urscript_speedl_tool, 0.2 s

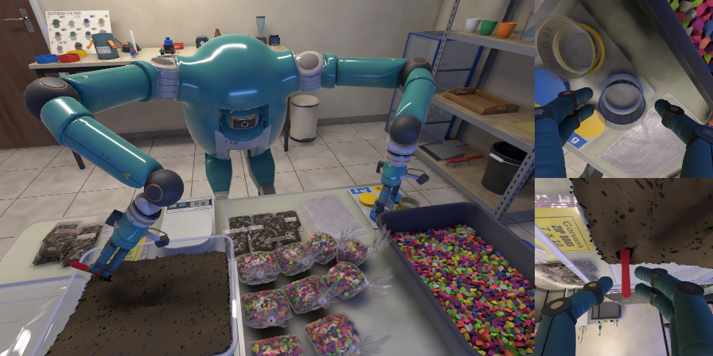R -359 486 402, -68 72 -13, 17 -2 -99, 26, tips 0 -22 145, 12 21 147, -12 21 147. L 331 520 620, 0 100 -1, -57 0 -82, 74, tips 0 46 146, 12 -45 147, -12 -45 147. Base. Camera 576, 0 56 83, 100 1 0

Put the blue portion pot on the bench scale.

speedl(in_tool([0.001, 0.005, 0.045, 0.02, -0.02, 0.01]), a=5) # right
rq_move(217) # right
set_thumb([0.000, 0.008, -0.003]) # right
set_index([0.000, -0.007, -0.003]) # right
set_middle([0.000, -0.007, -0.003]) # right
speedl(in_tool([0.000, 0.000, 0.000, 0.00, 0.00, 0.00]), a=5) # left
rq_move(123) # left
set_thumb([0.000, -0.009, 0.000]) # left
set_index([0.000, 0.013, 0.000]) # left
set_middle([0.000, 0.013, 0.000]) # left
set_base([0.000, 0.000, 0.00])
